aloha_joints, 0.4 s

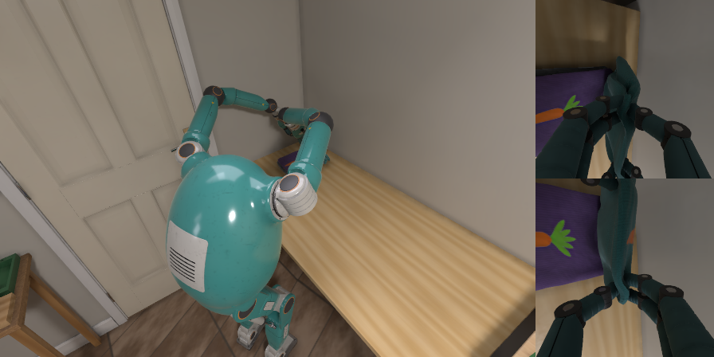R joints 130 19 -101 63 78 -77 100, 661 43 933, 56 -23 -80, 72 -35 60, 2, tips 0 -13 144, 12 6 146, -12 6 146. L joints 136 55 -131 77 -42 24 -5, 717 158 931, 50 -34 -80, 72 -35 60, 0, tips 0 9 144, 12 -7 145, -12 -6 147. Torso joints 405. Base. Camera -451 -597 1654, 61 53 -59, 59 -80 -12
[2.378, 0.955, -2.293, 1.346, -0.730, 0.426, -0.090, 0.00, 0.000, 0.009, 0.144, 0.012, -0.007, 0.145, -0.012, -0.006, 0.147, 2.264, 0.330, -1.755, 1.095, 1.358, -1.339, 1.752, 0.01, 0.000, -0.013, 0.144, 0.012, 0.006, 0.146, -0.012, 0.006, 0.146, 0.405, 0.000, 0.000, 0.000]

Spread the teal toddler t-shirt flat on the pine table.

[2.362, 0.986, -2.275, 1.393, -0.812, 0.430, -0.037, 0.00, 0.000, -0.017, 0.127, 0.012, 0.013, 0.135, -0.012, 0.019, 0.134, 2.254, 0.329, -1.752, 1.136, 1.361, -1.337, 1.793, 0.00, 0.000, 0.015, 0.128, 0.012, -0.016, 0.134, -0.012, -0.017, 0.134, 0.405, 0.000, 0.000, -0.001]
